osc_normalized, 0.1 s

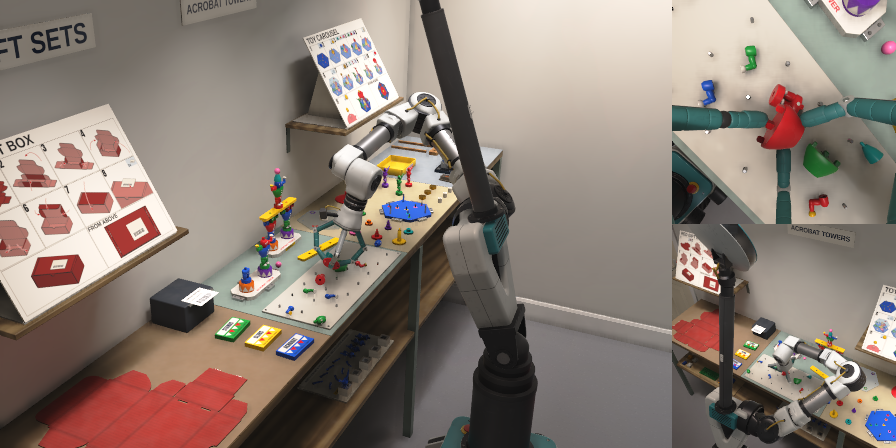R 516 -41 32, 30 16 -94, 30 -95 -6, 34, tips 0 -24 167, 20 12 167, -20 11 167. Camera -229 1682 1002, 35 -84 -40, -92 -39 0

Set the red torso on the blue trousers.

[0.037, 0.027, 0.016, 0.028, -0.055, -0.094, 0.77, 0.000, 0.000, 0.000, 0.000, 0.000, 0.000, 0.000, 0.000, 0.000]
